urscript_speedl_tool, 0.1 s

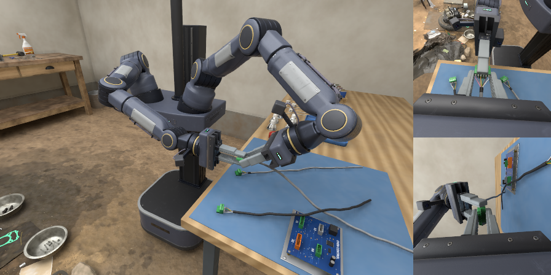R 101 304 452, 87 -1 -49, 1 100 0, 14. L 117 301 444, -67 65 37, 49 0 87, 30. Camera 424, 1 47 88, 100 -3 0

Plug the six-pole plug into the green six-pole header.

speedl(in_tool([0.000, 0.000, 0.000, 0.00, 0.00, 0.00]), a=5) # right
rq_move(176) # right
speedl(in_tool([0.000, 0.000, 0.000, 0.00, 0.00, 0.00]), a=5) # left
rq_move(255) # left
